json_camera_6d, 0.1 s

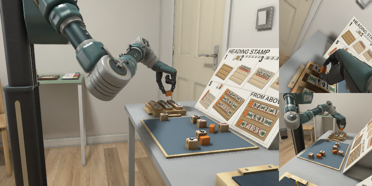R 124 -13 949, 14 96 24, 97 -18 15, 11, tips 15 28 124, 16 63 125, 6 45 63, -10 43 56, -22 42 51. Base. Camera 263, 0 -98 -20
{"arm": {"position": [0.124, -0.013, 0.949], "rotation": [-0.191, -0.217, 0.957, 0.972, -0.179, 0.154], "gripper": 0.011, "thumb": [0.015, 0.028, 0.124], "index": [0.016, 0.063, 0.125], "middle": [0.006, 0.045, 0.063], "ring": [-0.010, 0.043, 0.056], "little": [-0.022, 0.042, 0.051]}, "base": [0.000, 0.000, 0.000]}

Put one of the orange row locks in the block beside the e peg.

{"arm": {"position": [0.127, -0.012, 0.983], "rotation": [-0.190, -0.220, 0.957, 0.970, -0.194, 0.148], "gripper": 0.000, "thumb": [0.017, 0.049, 0.118], "index": [0.018, 0.042, 0.118], "middle": [0.006, 0.045, 0.063], "ring": [-0.010, 0.043, 0.056], "little": [-0.022, 0.042, 0.051]}, "base": [0.000, 0.000, 0.000]}
